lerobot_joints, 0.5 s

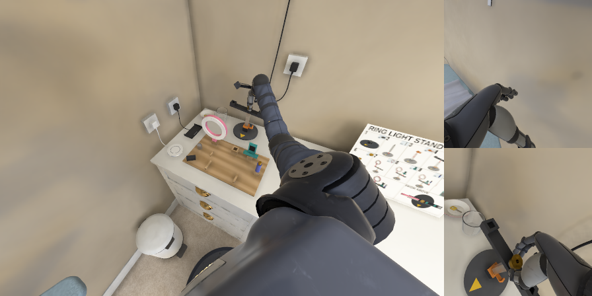R joints 34 41 17 64 12 -75 16, 555 -674 201, 1 1 -100, 67 -74 0, 31, tips 15 24 124, 24 70 125, 6 70 125, -10 42 58, -22 40 52. L joints 72 117 -69 135 45 -53 133, 427 500 429, 76 -21 -61, -26 -96 0, 96, tips 15 12 123, 21 -106 124, 4 -106 125, -13 -107 122, -28 -104 102. Torso joints 797. Base. Head -42 49. Camera 107 -52 705, 48 -43 -76, -67 -74 0
{"right_j1.pos": 34.1, "right_j2.pos": 40.9, "right_j3.pos": 17.4, "right_j4.pos": 63.9, "right_j5.pos": 12.3, "right_j6.pos": -74.7, "right_j7.pos": 16.4, "right_grip.pos": 32, "right_thumb_x.pos": 15.3, "right_thumb_y.pos": 24.5, "right_thumb_z.pos": 124.2, "right_index_x.pos": 23.7, "right_index_y.pos": 69.7, "right_index_z.pos": 125.4, "right_middle_x.pos": 5.9, "right_middle_y.pos": 70.5, "right_middle_z.pos": 125.2, "right_ring_x.pos": -9.9, "right_ring_y.pos": 42.2, "right_ring_z.pos": 57.8, "right_little_x.pos": -21.6, "right_little_y.pos": 39.7, "right_little_z.pos": 52.5, "left_j1.pos": 71.7, "left_j2.pos": 117.3, "left_j3.pos": -68.5, "left_j4.pos": 135.3, "left_j5.pos": 45.3, "left_j6.pos": -52.8, "left_j7.pos": 133.2, "left_grip.pos": 100, "left_thumb_x.pos": 15.0, "left_thumb_y.pos": 12.0, "left_thumb_z.pos": 123.1, "left_index_x.pos": 21.1, "left_index_y.pos": -105.7, "left_index_z.pos": 124.2, "left_middle_x.pos": 4.0, "left_middle_y.pos": -106.2, "left_middle_z.pos": 125.3, "left_ring_x.pos": -12.5, "left_ring_y.pos": -106.9, "left_ring_z.pos": 121.5, "left_little_x.pos": -28.2, "left_little_y.pos": -104.4, "left_little_z.pos": 102.2, "t1.pos": 796.8, "forward.pos": 0.0, "left.pos": 0.0, "turn_left.pos": 0.0, "pan.pos": -41.9, "tilt.pos": 49.4}

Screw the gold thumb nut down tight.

{"right_j1.pos": 44.2, "right_j2.pos": 50.8, "right_j3.pos": 11.0, "right_j4.pos": 39.9, "right_j5.pos": 53.2, "right_j6.pos": -73.5, "right_j7.pos": -48.4, "right_grip.pos": 25, "right_thumb_x.pos": 15.3, "right_thumb_y.pos": 28.0, "right_thumb_z.pos": 124.2, "right_index_x.pos": 23.7, "right_index_y.pos": 65.7, "right_index_z.pos": 125.4, "right_middle_x.pos": 6.0, "right_middle_y.pos": 65.9, "right_middle_z.pos": 125.2, "right_ring_x.pos": -9.9, "right_ring_y.pos": 40.3, "right_ring_z.pos": 66.6, "right_little_x.pos": -20.7, "right_little_y.pos": 39.5, "right_little_z.pos": 59.4, "left_j1.pos": 71.7, "left_j2.pos": 117.3, "left_j3.pos": -68.6, "left_j4.pos": 135.3, "left_j5.pos": 45.3, "left_j6.pos": -52.8, "left_j7.pos": 133.2, "left_grip.pos": 100, "left_thumb_x.pos": 15.0, "left_thumb_y.pos": 11.9, "left_thumb_z.pos": 123.1, "left_index_x.pos": 21.1, "left_index_y.pos": -105.6, "left_index_z.pos": 124.2, "left_middle_x.pos": 4.0, "left_middle_y.pos": -106.2, "left_middle_z.pos": 125.3, "left_ring_x.pos": -12.6, "left_ring_y.pos": -106.9, "left_ring_z.pos": 121.5, "left_little_x.pos": -28.2, "left_little_y.pos": -104.3, "left_little_z.pos": 102.2, "t1.pos": 796.9, "forward.pos": 0.0, "left.pos": -0.1, "turn_left.pos": 0.0, "pan.pos": -41.9, "tilt.pos": 49.4}
